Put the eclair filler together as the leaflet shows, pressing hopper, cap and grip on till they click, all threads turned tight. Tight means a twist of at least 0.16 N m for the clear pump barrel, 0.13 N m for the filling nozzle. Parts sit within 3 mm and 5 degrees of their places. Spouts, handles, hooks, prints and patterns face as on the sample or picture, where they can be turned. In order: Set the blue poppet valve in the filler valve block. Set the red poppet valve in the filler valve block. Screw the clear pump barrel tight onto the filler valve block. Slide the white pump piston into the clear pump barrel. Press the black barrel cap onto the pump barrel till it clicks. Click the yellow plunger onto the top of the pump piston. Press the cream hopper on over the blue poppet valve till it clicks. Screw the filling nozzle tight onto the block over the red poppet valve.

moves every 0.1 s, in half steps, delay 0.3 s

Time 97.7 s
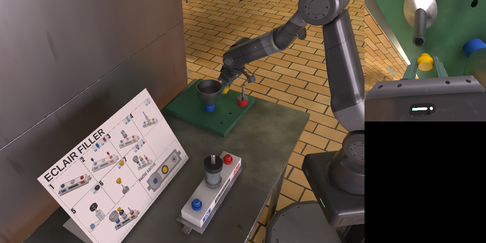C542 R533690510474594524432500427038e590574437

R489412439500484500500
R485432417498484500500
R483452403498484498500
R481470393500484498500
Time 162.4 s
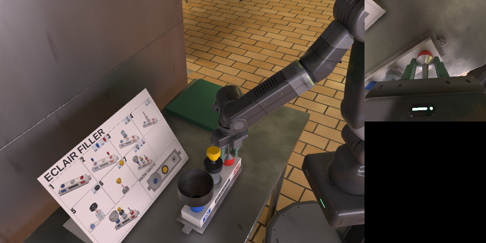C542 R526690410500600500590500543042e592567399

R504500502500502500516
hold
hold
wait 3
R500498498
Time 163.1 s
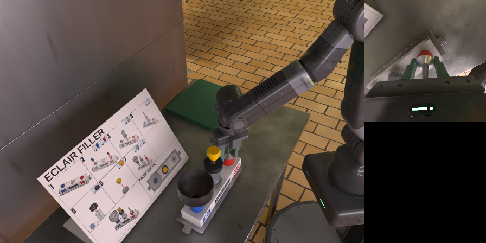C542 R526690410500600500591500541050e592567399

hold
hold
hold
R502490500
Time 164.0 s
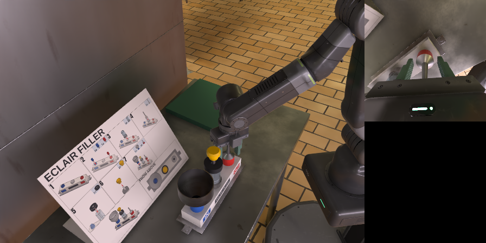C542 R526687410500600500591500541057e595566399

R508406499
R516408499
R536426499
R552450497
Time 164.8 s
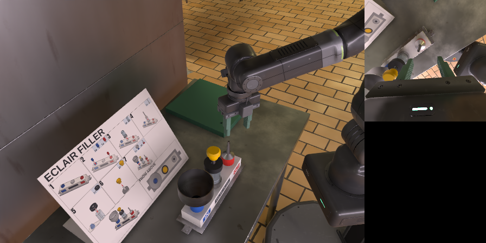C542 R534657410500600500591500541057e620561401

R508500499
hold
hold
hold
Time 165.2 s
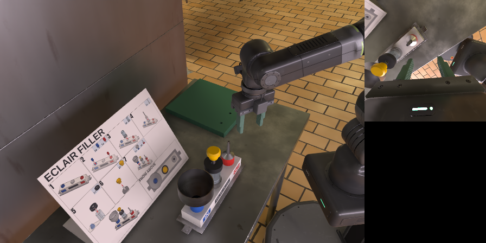C542 R541656409500600500591500541057e625561402

hold
hold
hold
hold
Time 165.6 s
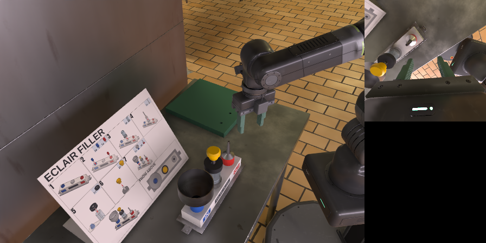C542 R541656409500600500591500541057e625561402

hold
hold
hold
hold
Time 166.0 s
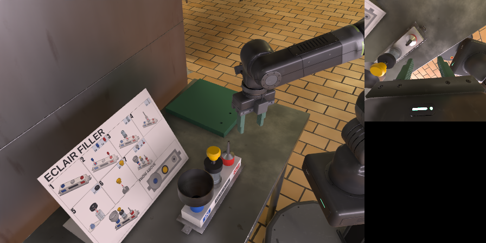C542 R541656409500600500591500541057e625561402

done
